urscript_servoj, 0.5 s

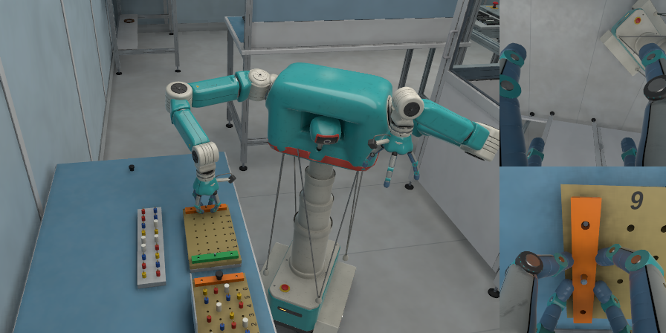R joints 77 62 -80 98 90 -78 62, 483 -280 44, 0 0 -100, 98 -18 0, 31, tips 0 -20 123, 25 0 122, 0 24 122, -21 0 123. L joints 86 68 -44 109 -69 115 -24, 394 273 303, 0 0 -100, 0 -100 0, 126, tips 0 73 123, 73 0 123, 0 -73 123, -73 0 123. Torso joints 406. Base. Camera 1572 289 1045, -77 -30 -56, -38 92 4
servoj([1.3455, 1.0756, -1.3893, 1.7049, 1.5705, -1.3592, 1.0796]) # right
rq_move(192) # right
set_thumb([0.000, -0.020, 0.123]) # right
set_index([0.025, 0.000, 0.122]) # right
set_middle([0.000, 0.024, 0.122]) # right
set_ring([-0.021, 0.000, 0.123]) # right
servoj([1.4976, 1.1950, -0.7603, 1.9001, -1.2121, 2.0079, -0.4225]) # left
rq_move(0) # left
set_thumb([0.000, 0.073, 0.123]) # left
set_index([0.073, 0.000, 0.123]) # left
set_middle([0.000, -0.073, 0.123]) # left
set_ring([-0.073, 0.000, 0.123]) # left
set_torso([0.406])
set_base([0.000, 0.000, 0.0000])

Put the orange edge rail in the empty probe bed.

servoj([1.3625, 1.1421, -1.3650, 1.7868, 1.5975, -1.3903, 1.0989]) # right
rq_move(164) # right
set_thumb([0.000, -0.029, 0.123]) # right
set_index([0.031, 0.000, 0.122]) # right
set_middle([0.000, 0.031, 0.122]) # right
set_ring([-0.029, 0.000, 0.123]) # right
servoj([1.4988, 1.1944, -0.7603, 1.9014, -1.2112, 2.0082, -0.4202]) # left
